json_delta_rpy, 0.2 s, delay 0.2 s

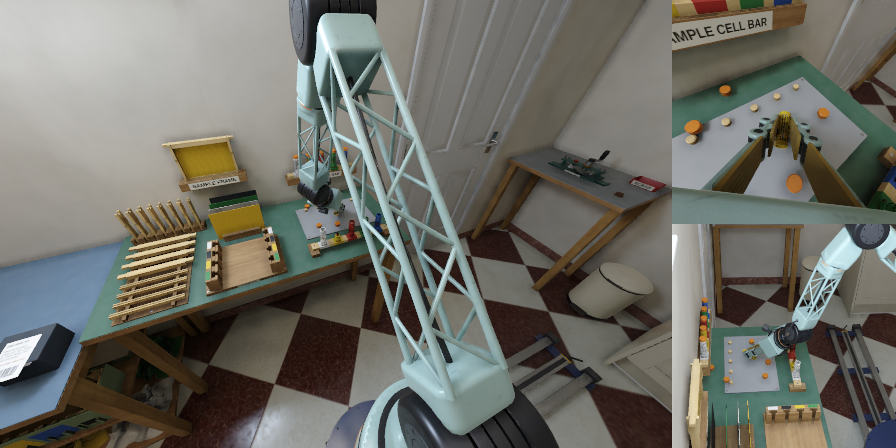R 883 -157 45, 51 -48 -72, -68 -73 1, 23. Camera 58 179 710, 70 -28 -66, -37 -93 0

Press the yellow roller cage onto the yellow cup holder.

{"arm": {"position": {"x": -9.4, "y": 4.4, "z": 4.6}, "rotation": {"roll": 0.9, "pitch": 5.3, "yaw": 1.3}, "grip": 0.07}}
